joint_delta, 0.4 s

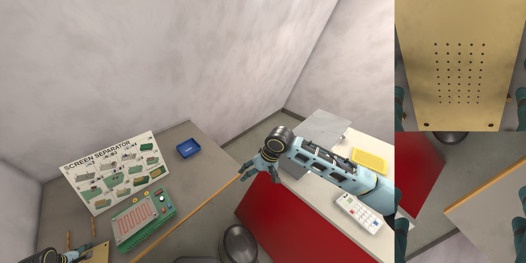R joints 47 61 -56 115 70 -94 -42, 418 -257 255, 0 0 -100, 0 100 0, 112, tips 19 -66 131, 19 66 131, -19 66 131, -19 -66 131. L joints -45 13 33 107 32 -73 -5, 144 457 24, 0 0 -100, -92 -39 0, 112, tips 18 70 129, 19 -69 129, -19 -70 129, -19 70 129. Torso joints 921. Base. Head 0 43. Camera 134 0 776, 73 0 -68, 0 -100 0

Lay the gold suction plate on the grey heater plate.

Rt500500500i500500500m500500500r500500500 L510501492479494513497500t500500500i500500500m500501500r500500500 B500500500
